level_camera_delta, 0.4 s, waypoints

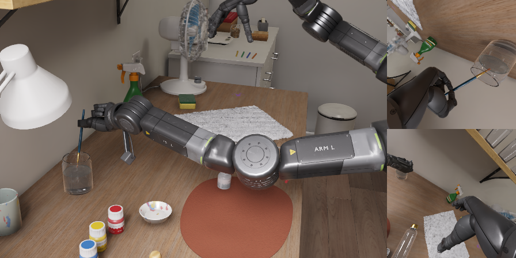R 117 265 1270, 0 100 0, -92 0 38, 96, tips 15 -12 123, 21 106 124, 4 106 125, -13 107 122, -28 104 102. L -283 469 1068, -97 13 19, -23 -41 -88, 0, tips 18 -39 105, 19 -55 107, 6 -45 63, -10 -42 56, -22 -42 51. Camera 642, 2 40 91, 100 -4 0

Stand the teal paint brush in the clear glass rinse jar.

R500500500 L497547491t500497498i501504498m500500500r500500500l500500500
